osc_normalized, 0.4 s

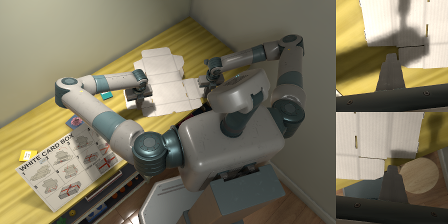R 510 -222 49, 0 0 -100, -12 -99 0, 0. L 530 159 49, 1 0 -100, 2 -100 0, 0. Base. Camera -229 350 1367, 45 -22 -86, -30 -95 8

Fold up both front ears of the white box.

[-0.012, 0.012, -0.167, 0.000, 0.000, 0.000, 1.00, -0.009, -0.010, -0.163, 0.000, 0.000, 0.000, 1.00, 0.000, 0.000, 0.000]
